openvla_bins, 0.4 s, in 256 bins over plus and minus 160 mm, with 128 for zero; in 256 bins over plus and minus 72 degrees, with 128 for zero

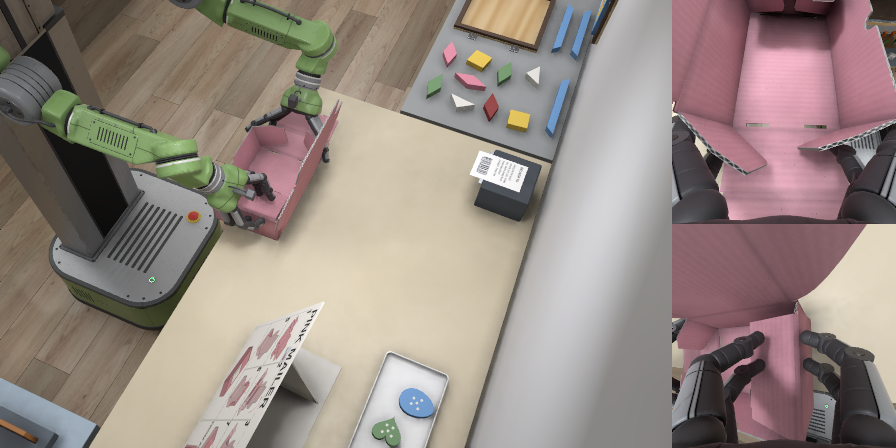R -164 -35 1316, 48 32 81, -37 92 -15, 38, tips 18 -29 146, 18 26 145, -18 30 146, -18 -31 146. L -107 -179 1471, -26 91 33, -93 -33 18, 126, tips 18 106 125, 18 -94 135, -18 -62 143, -18 57 144. Base. Camera 1179, 2 -53 -85

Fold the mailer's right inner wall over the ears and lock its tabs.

123 135 125 156 138 122 113 128 127 128 128 131 128 128 131 128 128 125 129 128 128 128 128 128 128 255 128 128 128 128 128 128 128 128 128 128 128 128 128 128 128
